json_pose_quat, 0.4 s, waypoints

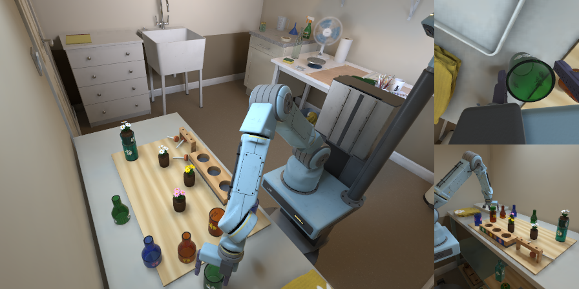R 597 203 69, 27 24 -93, 66 -75 0, 72. Base. Camera 790 405 762, -44 -65 -62, -85 52 6
{"arm": {"position": [0.597, 0.203, 0.069], "rotation": [0.064, -0.919, -0.348, -0.172], "gripper": 0.072}, "base": [0.000, 0.000, 0.000]}

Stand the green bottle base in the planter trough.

{"arm": {"rotation": [0.064, -0.919, -0.348, -0.173], "gripper": 0.055}}
